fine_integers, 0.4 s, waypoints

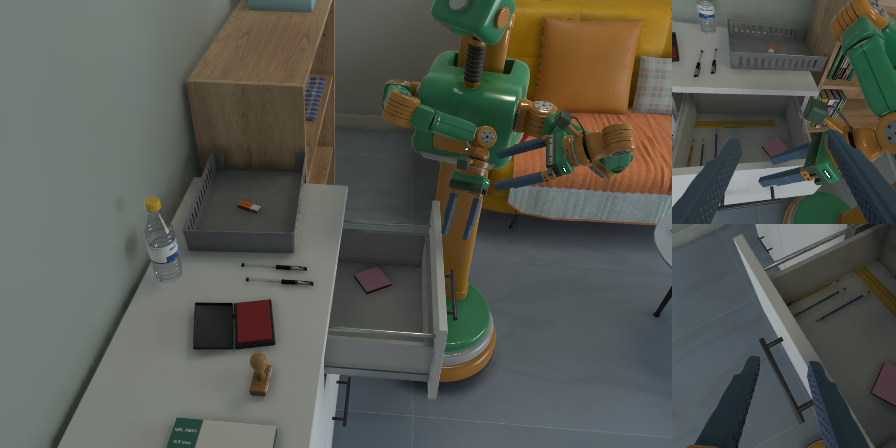R 367 56 250, 63 -4 -77, -27 -95 -17, 44. L 374 131 446, -2 -86 -50, -95 -13 27, 80. Camera 1489 176 1136, -73 -27 -62, -35 94 0
36723,5628,24997,-28485,4871,-10310,4393,37411,13067,44596,17511,-13087,7246,8000

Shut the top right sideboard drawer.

34737,9803,17778,-28749,535,-10413,4393,37421,13072,44607,17509,-13088,7259,8000
